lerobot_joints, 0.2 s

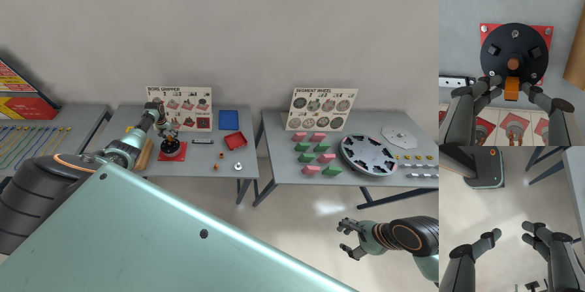R joints -20 58 130 53 -93 33, 320 -358 222, 0 0 -100, 100 0 0, 34, tips 0 -26 146, 12 25 147, -12 25 147. L joints 22 37 54 37 -82 -87, 483 543 99, 2 -4 -100, -40 91 -5, 32, tips 0 25 145, 12 -24 147, -12 -24 146. Torso joints 930. Base. Camera 118 31 830, 50 24 -83, 43 -90 0
{"right_j1.pos": -20.3, "right_j2.pos": 58.0, "right_j3.pos": 129.6, "right_j4.pos": 52.8, "right_j5.pos": -92.8, "right_j6.pos": 32.6, "right_grip.pos": 27, "right_thumb_x.pos": 0.0, "right_thumb_y.pos": -26.2, "right_thumb_z.pos": 145.7, "right_index_x.pos": 11.5, "right_index_y.pos": 24.6, "right_index_z.pos": 146.6, "right_middle_x.pos": -11.5, "right_middle_y.pos": 24.6, "right_middle_z.pos": 146.6, "left_j1.pos": 21.6, "left_j2.pos": 36.7, "left_j3.pos": 54.4, "left_j4.pos": 36.9, "left_j5.pos": -82.0, "left_j6.pos": -87.2, "left_grip.pos": 26, "left_thumb_x.pos": 0.0, "left_thumb_y.pos": 25.2, "left_thumb_z.pos": 145.2, "left_index_x.pos": 11.5, "left_index_y.pos": -24.5, "left_index_z.pos": 146.6, "left_middle_x.pos": -11.5, "left_middle_y.pos": -24.2, "left_middle_z.pos": 146.4, "t1.pos": 930.4, "forward.pos": 0.0, "left.pos": 0.0, "turn_left.pos": 0.0}

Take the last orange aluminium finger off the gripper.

{"right_j1.pos": -20.4, "right_j2.pos": 58.0, "right_j3.pos": 129.6, "right_j4.pos": 52.8, "right_j5.pos": -92.8, "right_j6.pos": 32.6, "right_grip.pos": 27, "right_thumb_x.pos": 0.0, "right_thumb_y.pos": -26.2, "right_thumb_z.pos": 146.1, "right_index_x.pos": 11.5, "right_index_y.pos": 24.7, "right_index_z.pos": 146.2, "right_middle_x.pos": -11.5, "right_middle_y.pos": 24.7, "right_middle_z.pos": 146.2, "left_j1.pos": 21.6, "left_j2.pos": 36.5, "left_j3.pos": 54.0, "left_j4.pos": 36.7, "left_j5.pos": -81.6, "left_j6.pos": -87.3, "left_grip.pos": 25, "left_thumb_x.pos": 0.0, "left_thumb_y.pos": 24.7, "left_thumb_z.pos": 144.9, "left_index_x.pos": 11.5, "left_index_y.pos": -23.9, "left_index_z.pos": 146.2, "left_middle_x.pos": -11.5, "left_middle_y.pos": -24.0, "left_middle_z.pos": 146.1, "t1.pos": 930.4, "forward.pos": 0.1, "left.pos": 0.0, "turn_left.pos": 0.0}
